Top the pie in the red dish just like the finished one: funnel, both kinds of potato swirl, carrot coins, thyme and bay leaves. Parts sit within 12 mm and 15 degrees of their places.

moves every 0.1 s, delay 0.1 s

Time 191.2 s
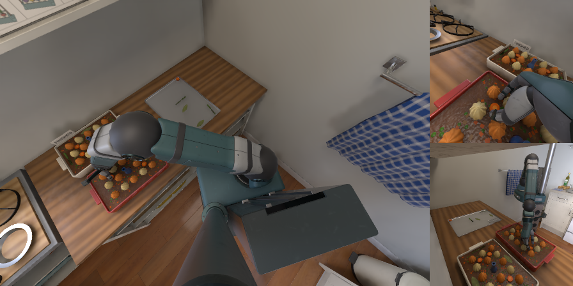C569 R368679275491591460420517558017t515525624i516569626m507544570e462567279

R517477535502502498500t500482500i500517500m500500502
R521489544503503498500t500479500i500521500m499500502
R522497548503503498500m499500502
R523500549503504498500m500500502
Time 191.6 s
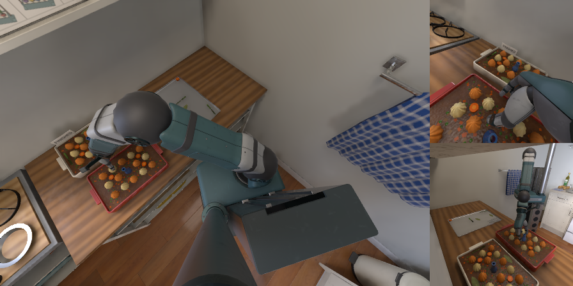C569 R375669289491593464422517561039t515510625i515584626m506544572e469558284

R524500549503504497500
R523500549503504497500
R523500550503504497500
R524500551503504497500
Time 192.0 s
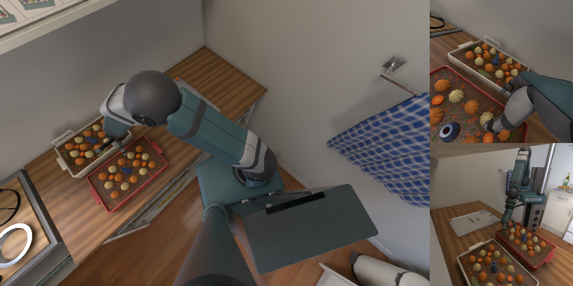C569 R384669309492594468427516566050t515503624i515591626m506544574e473555292

R524499550503504498500
R524500550503504498500
R524500551503504497500
R523500551502504497500
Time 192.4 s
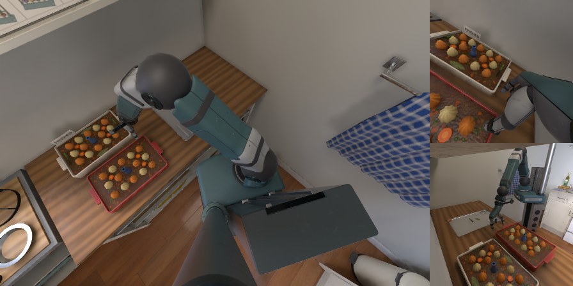C569 R394669330494596473432516571050t515502624i515591626m506544574e478554301

R523500550502504497500
R524500550502504497500
R525500550502504497500
R525500550502504497500
